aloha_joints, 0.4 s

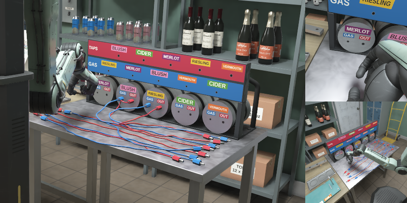R joints -28 -2 115 -8 -74 51, 526 246 82, 5 41 -91, 97 -25 -6, 12, tips 23 35 128, 23 78 130, 7 52 89, -13 48 80. Torso joints 705. Base. Camera -859 -987 558, 82 51 -25, 54 -84 7
[-0.489, -0.032, 2.009, -0.142, -1.292, 0.884, 0.10, 0.023, 0.035, 0.128, 0.023, 0.078, 0.130, 0.007, 0.052, 0.089, -0.013, 0.048, 0.080, 0.705, 0.000, 0.000, 0.000]

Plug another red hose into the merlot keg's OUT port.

[-0.449, -0.007, 1.978, 0.084, -1.307, 0.574, 0.10, 0.023, 0.034, 0.128, 0.023, 0.078, 0.131, 0.007, 0.053, 0.090, -0.013, 0.049, 0.079, 0.705, 0.000, 0.000, 0.000]
